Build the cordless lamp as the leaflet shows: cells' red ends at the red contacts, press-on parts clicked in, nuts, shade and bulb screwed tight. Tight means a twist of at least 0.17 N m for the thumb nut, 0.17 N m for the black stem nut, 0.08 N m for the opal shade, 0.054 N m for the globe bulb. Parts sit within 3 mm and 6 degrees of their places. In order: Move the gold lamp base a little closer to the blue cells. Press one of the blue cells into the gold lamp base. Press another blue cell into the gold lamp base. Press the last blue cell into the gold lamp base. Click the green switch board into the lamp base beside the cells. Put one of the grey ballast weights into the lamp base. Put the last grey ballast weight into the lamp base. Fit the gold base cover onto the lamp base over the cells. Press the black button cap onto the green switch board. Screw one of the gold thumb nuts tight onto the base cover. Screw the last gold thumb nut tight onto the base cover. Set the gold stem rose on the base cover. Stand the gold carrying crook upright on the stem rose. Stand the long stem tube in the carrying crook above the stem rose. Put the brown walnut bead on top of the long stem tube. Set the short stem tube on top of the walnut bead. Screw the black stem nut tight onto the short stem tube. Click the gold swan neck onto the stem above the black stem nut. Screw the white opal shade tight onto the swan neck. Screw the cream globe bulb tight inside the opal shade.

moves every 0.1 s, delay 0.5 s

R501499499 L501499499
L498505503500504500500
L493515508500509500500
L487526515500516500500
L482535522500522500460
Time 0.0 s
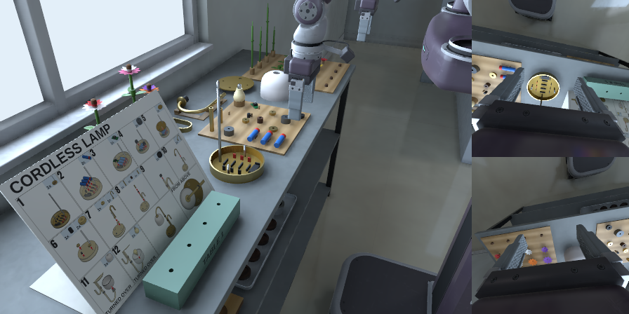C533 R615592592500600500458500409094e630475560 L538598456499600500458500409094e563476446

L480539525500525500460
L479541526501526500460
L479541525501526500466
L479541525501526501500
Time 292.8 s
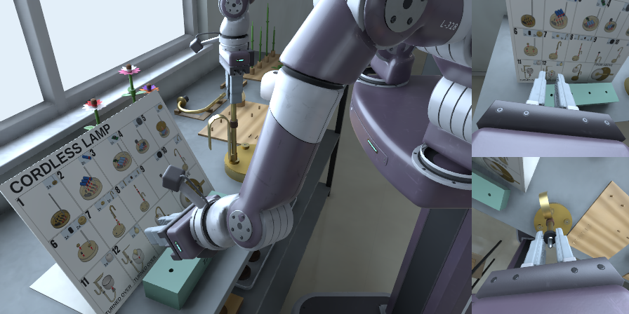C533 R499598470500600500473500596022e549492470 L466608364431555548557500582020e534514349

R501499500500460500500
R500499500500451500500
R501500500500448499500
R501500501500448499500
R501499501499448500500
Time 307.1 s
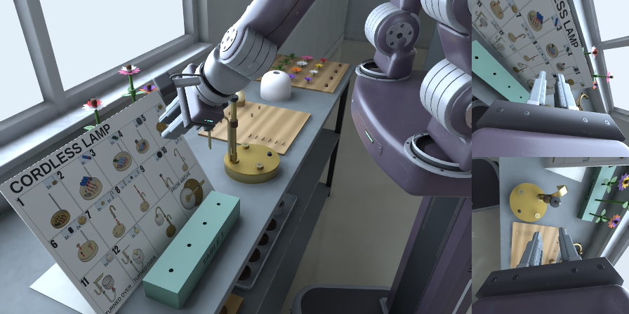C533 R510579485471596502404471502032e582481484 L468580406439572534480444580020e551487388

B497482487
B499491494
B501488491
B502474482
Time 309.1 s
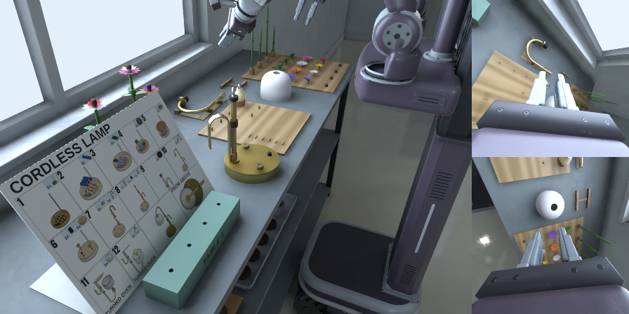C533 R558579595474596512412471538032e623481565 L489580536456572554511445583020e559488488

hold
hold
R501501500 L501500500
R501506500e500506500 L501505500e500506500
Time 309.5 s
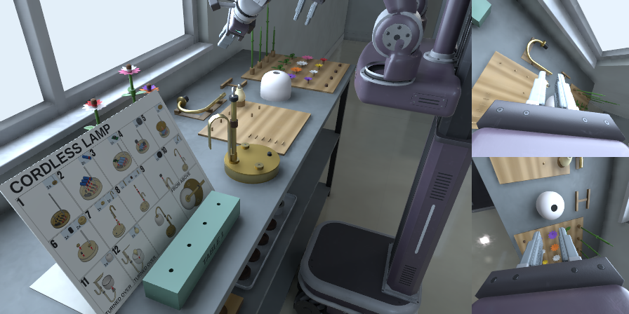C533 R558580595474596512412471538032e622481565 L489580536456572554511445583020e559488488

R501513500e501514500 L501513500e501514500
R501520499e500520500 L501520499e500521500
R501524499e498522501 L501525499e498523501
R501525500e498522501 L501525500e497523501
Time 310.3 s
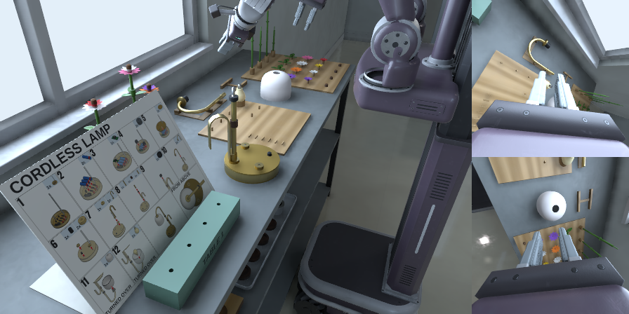C533 R557587594474596512412471538032e622489566 L489587536456572554511445583020e558496488

R501516499e502520499 L501516500e502519499
R501510500e504516498 L501510500e504514499
hold
hold
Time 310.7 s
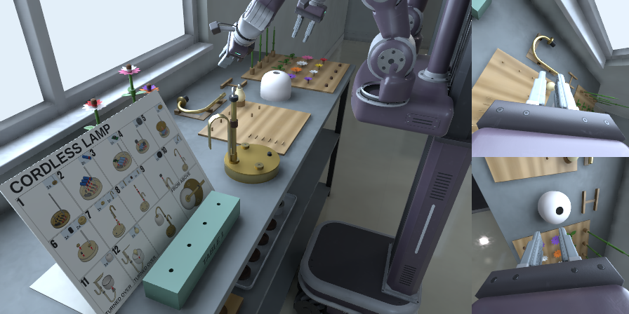C533 R558597595474596512412471538032e621499566 L489598536456572554511445583020e558506488

hold
hold
hold
L500502501493505504500
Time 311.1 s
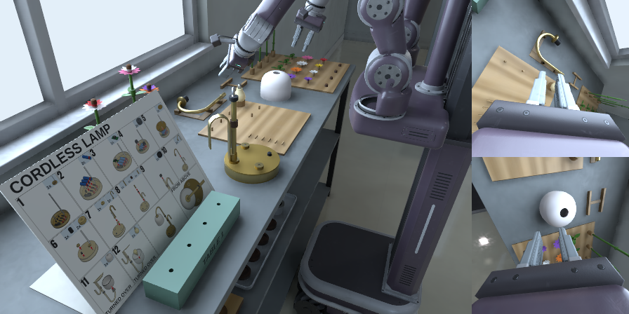C533 R558603595474596512412471538032e623505565 L489604536456572554511445582020e559512488

L499504502485512509500
L497506504478518514500
L495508505473521517500
L496507504477518515500
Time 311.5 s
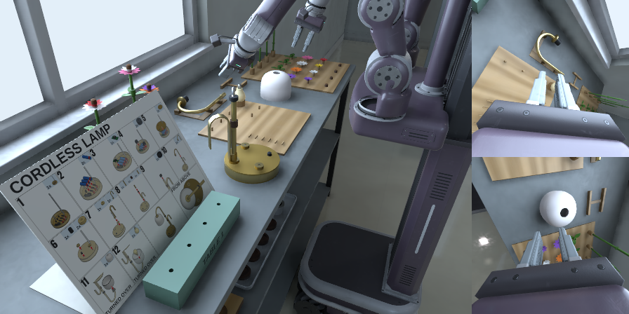C533 R558603595474596512412471538032e623505565 L489604536456572554511445583020e559511488

L497504503483513513500
R501499499 L497502502486511512500
L498502502487510511500
L497503503487510511500
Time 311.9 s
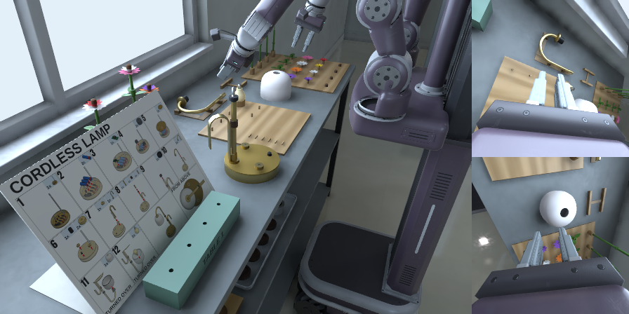C533 R558603595474596512412471538032e623505565 L488606537454577544535471589020e558513492

L497503503487510511500
L497502503488510511500
L497502502488510512500
L497502503486512515500
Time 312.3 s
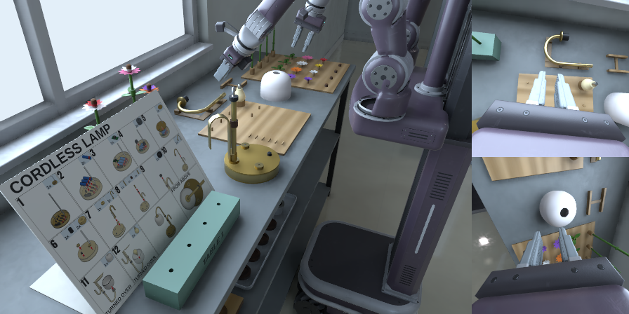C533 R558603595474596512412471538032e623505565 L486609539447578534554500584020e560515494

L496502505483514518500
L495504507480518522500
L493504508477521526500
L493503509477522528500
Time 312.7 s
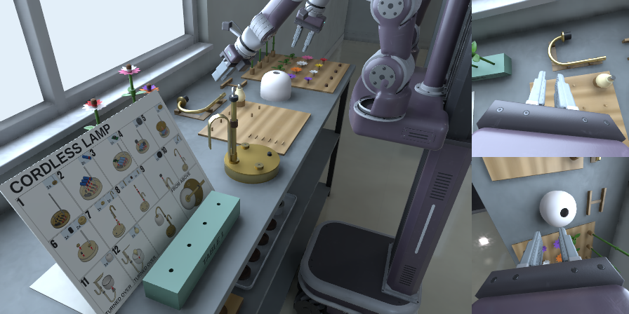C533 R558603595474596512412471538032e622505565 L484610541438574527565529570020e563522496

L495503510479522528507
L496504510480523528500e493522504
L496504511480524528500e485519505
L496505512481524527500e481518504
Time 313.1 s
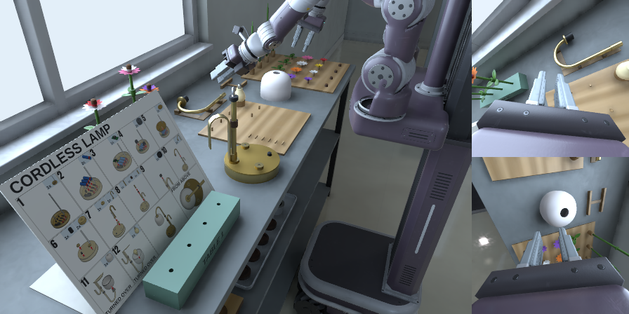C533 R558603595474596512412471538032e622505565 L482612543424560524564565540020e567533497

L497505512481524527500e478519501
Re501500500 L499504512482525527500e478522497
L499505512483526526500
L500506511483526525500
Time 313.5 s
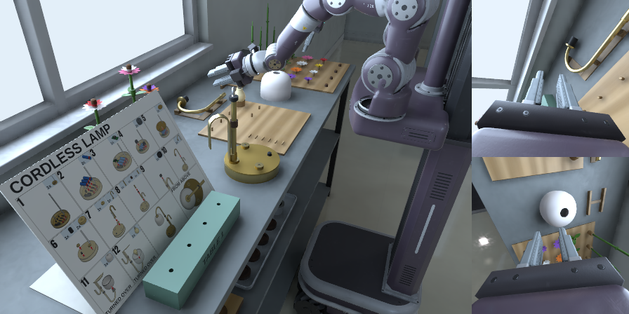C533 R558603595473596512412471538032e622505565 L479613548413534536535593496027e564543498

L500507510483527525500
L500507510482527524500
L501508509482527523500
L501509509482528522500
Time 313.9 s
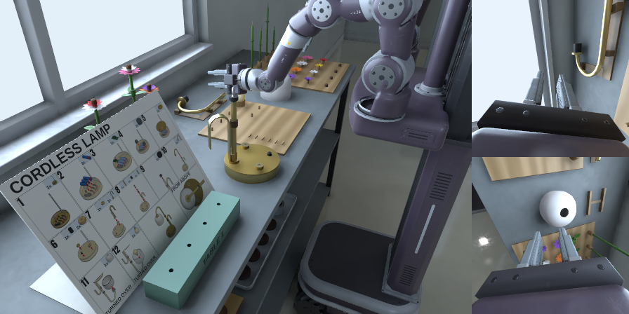C533 R558603595473596512412471538032e623505565 L478615554422514561488592464027e555552498

L501510508482528521500
L500511507481527519500
L500511507480527518500
L501511506480527517500
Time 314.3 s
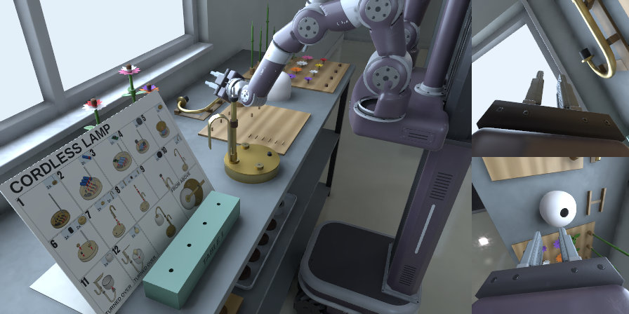C533 R558603595474596512412471538032e623505565 L478618559444508582446571456027e548558494

L501512505479527516500
L501512505478526514500
L501512505477525513500
L500513503477524513500
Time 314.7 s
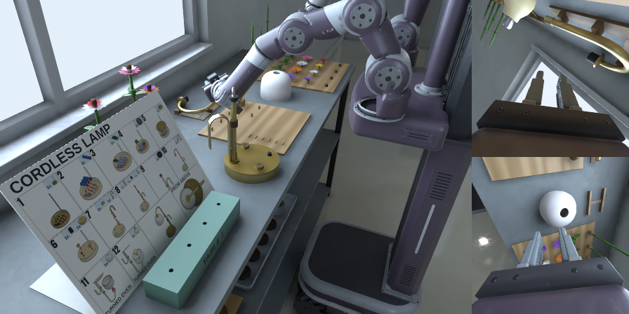C533 R558603594474596512412471538032e623505565 L478623563478520595412537472027e538563492

L500513502477522512500
L499513502478519509500
L500513504482515507500
L502513505489509505500
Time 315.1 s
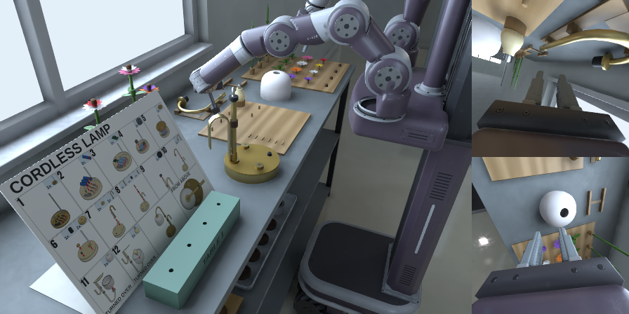C533 R558603594474596513412471538032e623505565 L478629567511552585401508508027e528566498

L503512505
L503507503
hold
hold
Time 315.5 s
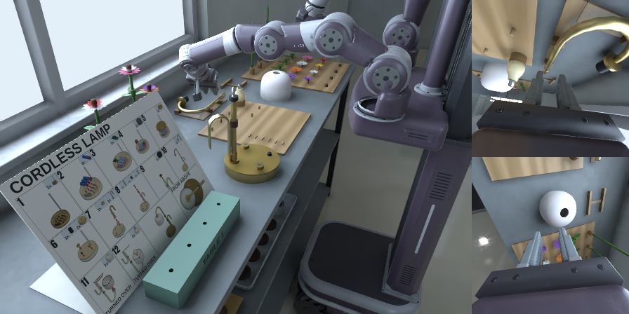C533 R558603595474596513412471538032e623505565 L478634568523576560407500536027e525572505

hold
L504504502
L508509505
L508512507
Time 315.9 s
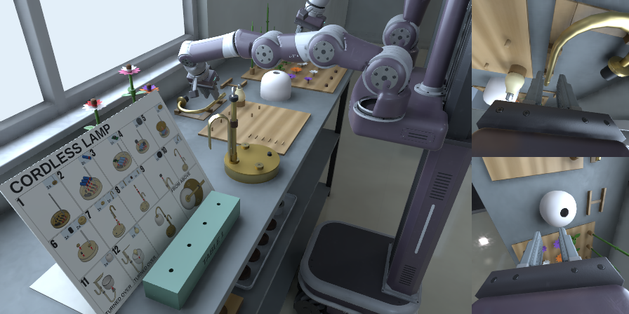C533 R558603595474596512412471538032e623505565 L478639570524583550410500543027e525578510

L506513506
L504511505
L503508504
L502504502
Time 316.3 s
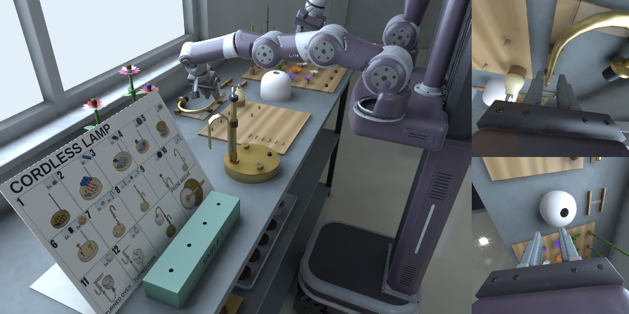C533 R558603595474596512412471538032e623505565 L479641571524583551410500543027e525578510

hold
hold
L501499499500499500473
hold
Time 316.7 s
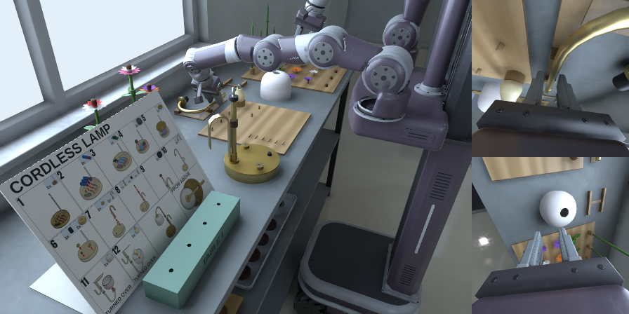C533 R558603595474596512412471538032e623505565 L481647574524583551410500543027e526582512

hold
hold
hold
hold
L501488500e501497500
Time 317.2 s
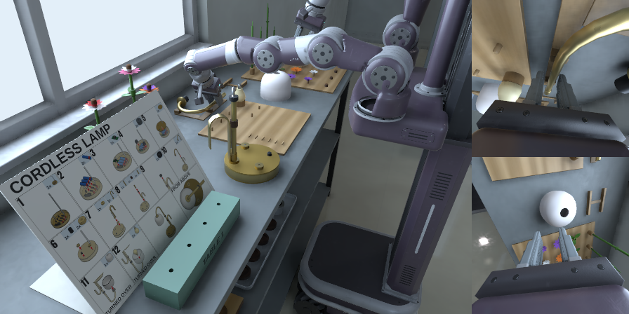C533 R558603595474596512412471538032e623505565 L482647574524583551409500542012e526582512

L501476499500501501500
L501464499501505504500
L500455498502509509500
L499450497504516516500
L499449497506522521500
L498449497507525523500
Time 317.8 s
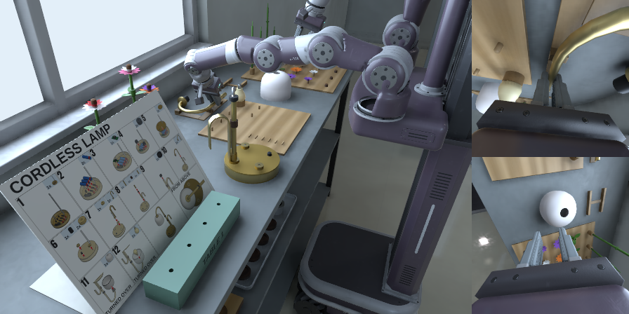C533 R558603595474596512412471538032e623505565 L481646574524583551409500542012e526581512

Re499499500 L497450497507525524500e512473493
L497450498507525524500e513475492
L498449498507525524500e512477492
Re501502499 L498449498507525524500e510480492
